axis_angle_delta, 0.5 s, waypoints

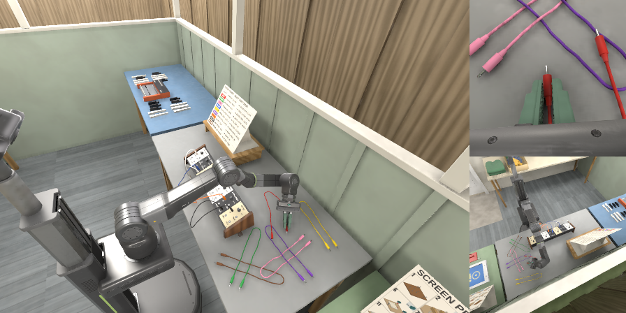R 715 -224 16, -40 -60 -69, -83 56 0, 10. Base. Camera 164 -660 1012, 37 66 -65, 88 -47 2

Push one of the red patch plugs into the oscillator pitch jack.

position: -1.4 1.4 9.5; rotation: 0.56 0.52 0.65 28.5; gripper: 0.0
base: 0.0 0.0 0.0
